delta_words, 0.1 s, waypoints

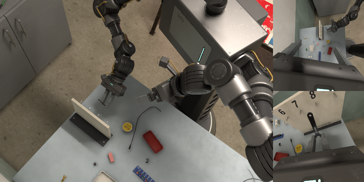R -101 1473 590, -42 63 -65, -75 16 64, 20. L 82 1001 440, -56 82 16, 72 37 59, 110. Camera 2363, 3 91 41, 100 -3 0

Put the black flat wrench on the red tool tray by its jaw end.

R right 26 up 7 near 12 tipaway 1 tipright 5 close 19 L down 1
